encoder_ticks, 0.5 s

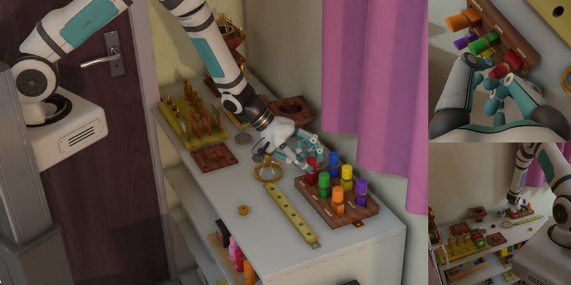R joints 32 50 109 52 -29 -132, 539 -412 87, 30 -64 -71, 76 61 -22, 31, tips 0 -26 147, -22 7 87, -9 -14 111, -15 22 147, -39 -13 146. Torso joints 766. Base. Camera -594 -1286 1115, 57 61 -55, 69 -72 -8
2413,2615,3291,2635,1719,549,31,0,-26,147,-22,7,87,-9,-14,111,-15,22,147,-39,-13,146,766,0,0,2048

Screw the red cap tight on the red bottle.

2518,2599,3335,2034,1749,826,33,0,-26,147,-20,7,93,-12,-16,105,-15,21,147,-39,-13,146,766,0,0,2048
